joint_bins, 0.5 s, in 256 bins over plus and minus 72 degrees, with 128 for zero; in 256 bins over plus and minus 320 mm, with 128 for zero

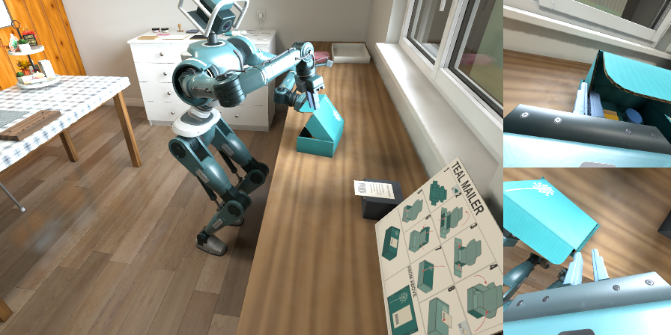R joints 104 39 -86 99 96 -86 12, 498 -125 225, 23 18 -96, 75 -65 6, 18. L joints 68 39 -99 128 -18 -89 99, 496 109 114, 98 -2 -18, -2 -100 2, 2. Torso joints 283. Base. Camera 705 -1235 694, -32 76 -56, 93 37 -4

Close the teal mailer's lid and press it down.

127 114 130 108 141 115 103 42 128 128 128 128 128 128 128 0 128 128 128 128
